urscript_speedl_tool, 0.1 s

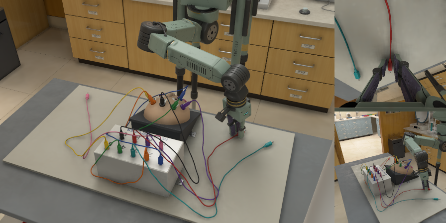R 237 862 975, 15 98 11, -57 0 82, 18. Base. Camera 896, -1 62 79, 100 2 0

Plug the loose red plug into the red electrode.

speedl(in_tool([0.000, 0.000, 0.000, 0.00, 0.00, 0.00]), a=5)
rq_move(255)
set_base([0.000, 0.000, 0.00])
